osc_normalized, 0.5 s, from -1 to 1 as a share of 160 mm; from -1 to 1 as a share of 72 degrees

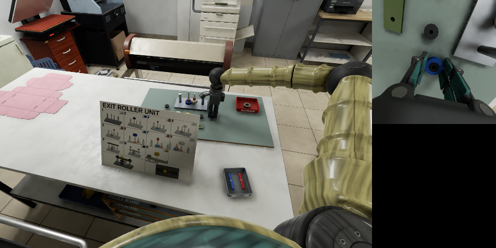R 756 -486 37, 0 0 -100, 85 -53 0, 36. Base. Head -24 46. Camera 124 -34 725, 64 -28 -72, -41 -91 0

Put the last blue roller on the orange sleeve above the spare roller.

[0.072, 0.039, 0.433, 0.001, 0.001, 0.000, 1.00, 0.000, 0.000, 0.000, 0.000, 0.000]
